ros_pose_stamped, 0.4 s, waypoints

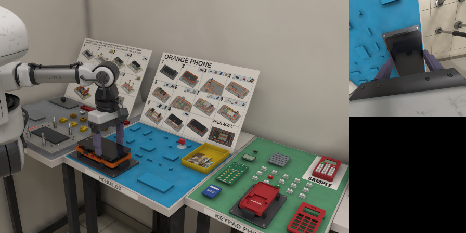R 596 46 69, -1 -1 -100, -100 0 1, 78. Base. Camera -25 -634 550, 75 53 -39, 59 -81 3
pose: {position: {x: 0.5965, y: 0.0458, z: 0.0687}, orientation: {x: 0.708, y: -0.706, z: 0.000, w: 0.004}}
gripper: {position: 0.0777}
base: {forward: 0.0000, left: 0.0000, turn_left: 0.000}

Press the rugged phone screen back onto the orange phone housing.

pose: {position: {x: 0.5965, y: 0.0560, z: 0.0513}, orientation: {x: 0.711, y: -0.704, z: -0.003, w: 0.002}}
gripper: {position: 0.0679}
base: {forward: -0.0001, left: 0.0000, turn_left: 0.000}
